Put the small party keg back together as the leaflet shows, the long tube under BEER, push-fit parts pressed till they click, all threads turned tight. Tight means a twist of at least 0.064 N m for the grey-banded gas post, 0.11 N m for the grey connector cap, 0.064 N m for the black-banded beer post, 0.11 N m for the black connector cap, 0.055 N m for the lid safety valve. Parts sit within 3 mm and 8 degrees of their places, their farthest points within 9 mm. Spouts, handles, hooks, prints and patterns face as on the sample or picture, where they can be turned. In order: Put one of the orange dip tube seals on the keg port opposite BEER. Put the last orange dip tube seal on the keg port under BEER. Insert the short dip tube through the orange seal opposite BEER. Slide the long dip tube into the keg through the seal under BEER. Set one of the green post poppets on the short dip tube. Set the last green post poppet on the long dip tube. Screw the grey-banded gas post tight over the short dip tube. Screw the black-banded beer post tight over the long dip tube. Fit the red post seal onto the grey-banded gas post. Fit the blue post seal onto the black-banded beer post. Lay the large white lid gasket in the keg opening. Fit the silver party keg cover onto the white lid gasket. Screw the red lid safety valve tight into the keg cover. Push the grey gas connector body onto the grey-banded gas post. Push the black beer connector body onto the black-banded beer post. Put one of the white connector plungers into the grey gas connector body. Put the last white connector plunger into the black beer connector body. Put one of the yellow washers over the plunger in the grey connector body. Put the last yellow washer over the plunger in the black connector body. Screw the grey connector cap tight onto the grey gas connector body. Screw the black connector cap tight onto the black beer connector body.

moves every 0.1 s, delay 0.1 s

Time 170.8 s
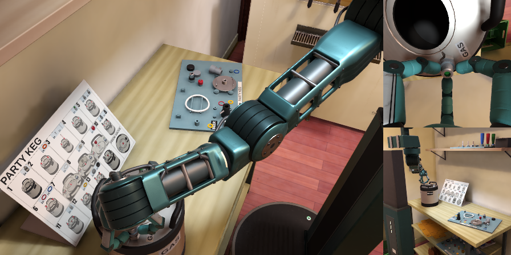C547 R469663329500600500555500416027t500478637i521512636m484509636e530617355

R500500500500450500500i497498500
R500500501500444500500t500501500
R500500501500443500500
R500500501500443499500
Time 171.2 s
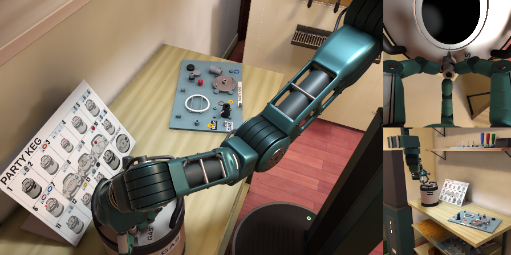C547 R469663329500600501596500471026t500479636i519511637m482510636e535631361

R499500501500446500500
R498500501499465500500
R499500501499486500500
hold
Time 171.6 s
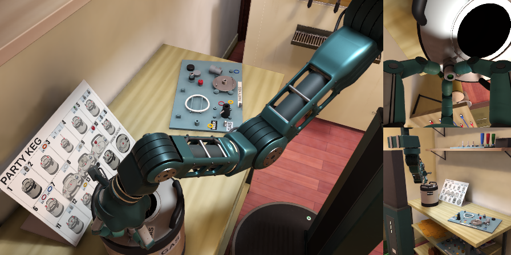C547 R469663329500600500595500531026t500479636i518511637m482510636e535635367

hold
hold
hold
R500500501
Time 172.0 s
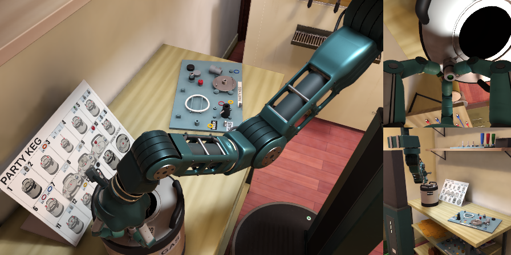C547 R469663329500600500595500531025t500479636i518510637m482510636e535635367

hold
R501500501
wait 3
Rt500505500i496497500m504498500
R500500500500501500500
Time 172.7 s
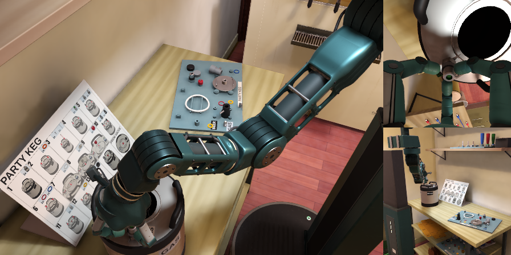C547 R469663329500600500595500531025t500479636i518510637m482510636e535635367

R500499500500502500500t500504500i496497500m504497500
R500499500500506500500t500504500i500500499m504497500
R500500500500524500500t500504500i501500499m504497500
R500500499500545500500t500504500m500500499
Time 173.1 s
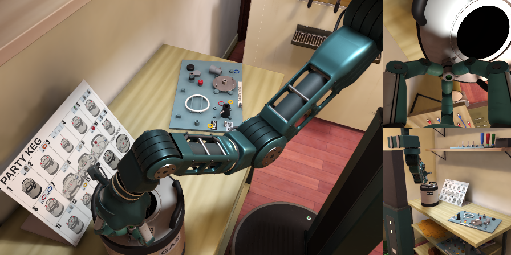C547 R469663329500600500597500525016t500485636i516509637m486508637e535635366

R500500499501557500500t500499500i499499500m502499499
R500500499501560500500t500502498i494497497m505497497
R500500499501560500500t500505495i491495494m509495494
R500500499501556501500t500507495i489494493m509495494
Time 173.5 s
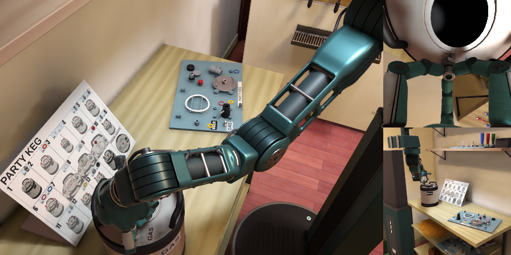C547 R469663329501600500586499449014t500486636i516509637m488507636e533624358

R500499499501537501500t500506496
hold
R500499499500503500500
hold
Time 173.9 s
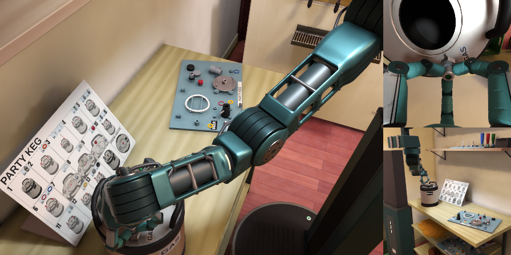C547 R469664330500600501556501417013t500486636i515509636m489507636e530617355

hold
hold
R500499499500504500500t500507495i489493492m510495493
R500499499500510500500t500509494i486491490m512493491
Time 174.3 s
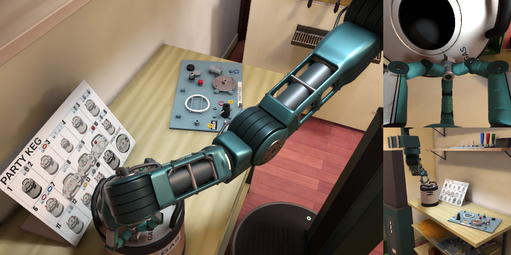C547 R469664330500600501556501417013t500486636i515509636m489507636e530616355

R500499498500517500500t500510493i486491489
R500499498500521500500i486491489m513493490
R500499498500522500500i486491489
R500499498499515500500
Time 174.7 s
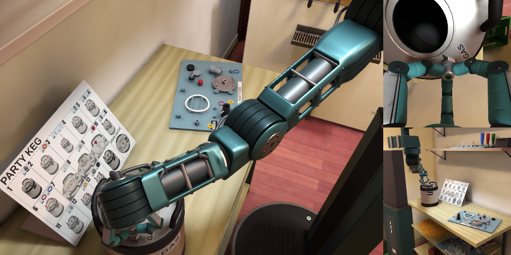C547 R469664330500600501534501406013t500487636i515509636m489507636e526605353

hold
hold
hold
R500499498500499499500t500505497i492495495m507496496
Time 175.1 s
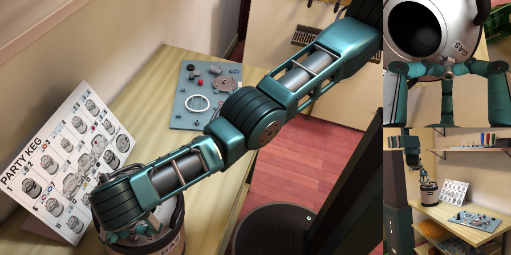C547 R469664330500600500525500403013t500487636i515509636m489507636e526603353

Rt500499500i499500500m501500500
R500499498500498500500i501500500m499500500
R500499498500495500500t500498500i501501500m498501500
R500500498500486500500t500498499i501501499m498501499
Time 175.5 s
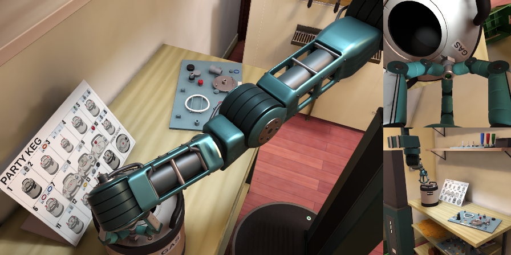C547 R469663330500600501526501403016t500485637i516509637m488507637e526603353

R500500499500476499500t500498499i502501499m497502499
R501501500500470499500t500496499i504502499m495503500
R501500500500465500500t500496500i502501500
R501501500499456500500i500500501
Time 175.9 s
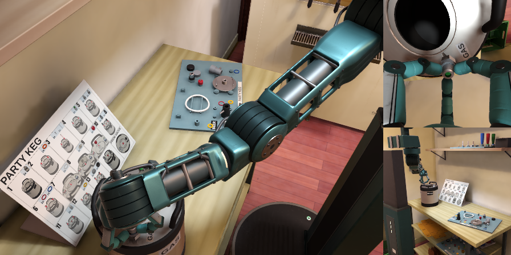C547 R469663329500600501557500418024t500481636i519511636m484509636e531618355

R501501501499447500500
R500500502500443500500i499499500
R500500501500443500500
R500499500500443500500
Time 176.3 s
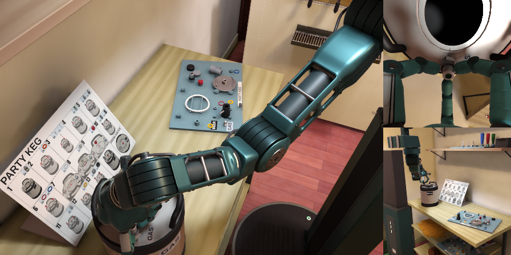C547 R469663329500600500597500477026t500478636i519511637m482510636e535632362

R499500501500451500500t500501500
R499500501500472500500
R500500501500491500500
R500500500500499500500
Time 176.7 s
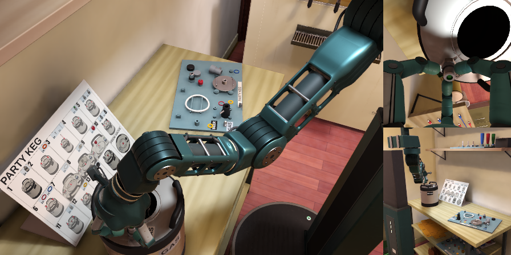C547 R469663329500600501595500532025t500479636i518511636m482510636e535635367

R500500500
Rt500504500i496498500m504498500
hold
R500500500500501500500t500504500i496497500m504498500
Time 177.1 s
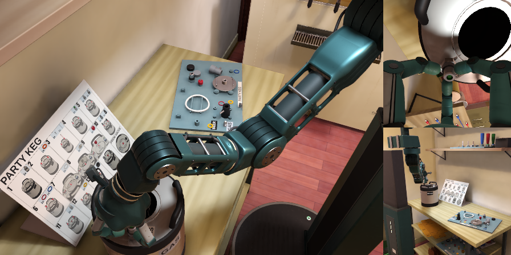C547 R469663329500600501595500532021t500481636i517510637m484509636e535635367

R500500500500502500500t500504500i500500499m504498500
R501500500500511500500i501500500m500500499
R501500500500532500500t500504500m500500499
R500500500500550500500t500501501
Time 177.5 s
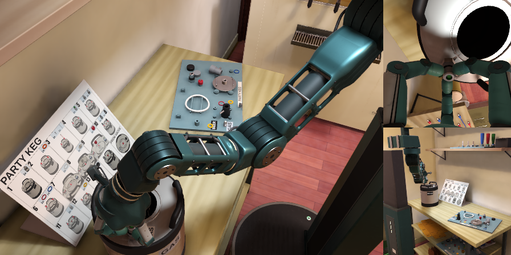C547 R469663329500600500598500521017t500486636i516509637m486508637e536634365

R500500499500558500500t500501499i496498498m504498498
R501500499501560500500t500503497i492496495m508496496
R501500499501560500500t500506495i490494493m510494494
R501499499501551501500m508495495
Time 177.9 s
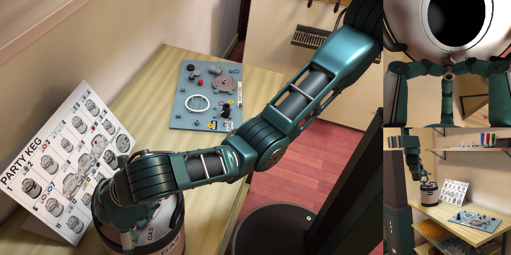C547 R469663329501600500582499443014t500486636i515509636m488507635e532623357

R501499499501530501500m507496495
hold
hold
hold
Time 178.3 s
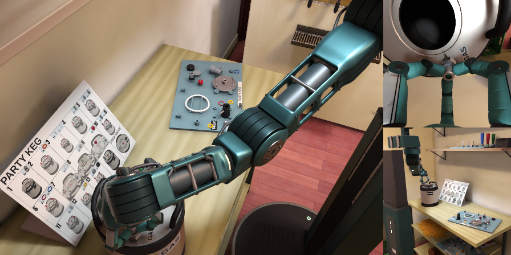C547 R469663330499600501556501417013t500487636i515509636m488507635e530617355

hold
R501499498500504499500t500507495i490494493m509495493
R501499498500510500500t500509494i487492491m511493491
R501499498500517500500m512493491
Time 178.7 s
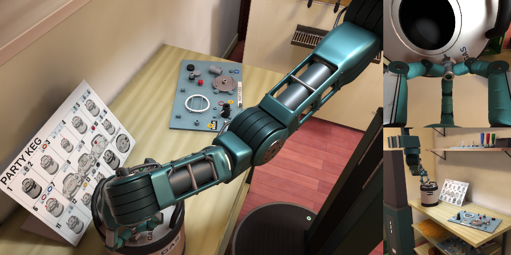C547 R469664330500600501553501415013t500487636i515509636m488507635e529615354

R501499497499522500500i487492490
R501499497499523499500t500509493i487492490
R501499497500514500500
R501499497500505500500
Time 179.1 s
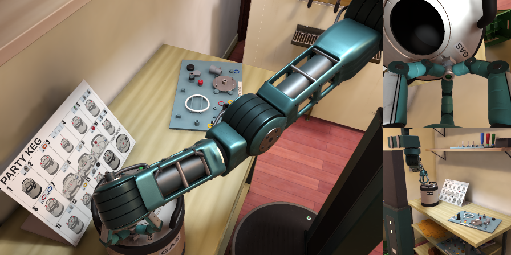C547 R469663330500600500526500403013t500487636i515509636m488507635e526602352

hold
hold
Rt500506496i491494494m508495494
R501499497500498499500t500501499i498498499m502499499
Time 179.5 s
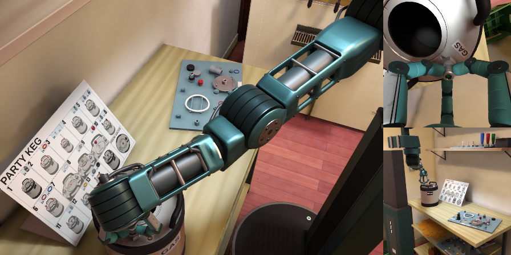C547 R469664330500600501524501403013t500487636i515509636m488507635e526602352

R501499497500497499500t500499500i501500500m499500500
R501499497500495500500t500499500i501501500m499501500
R501500497499486500500t500498500i502501500m498501500
R501500498499475499500t500498499i502501499m497501500
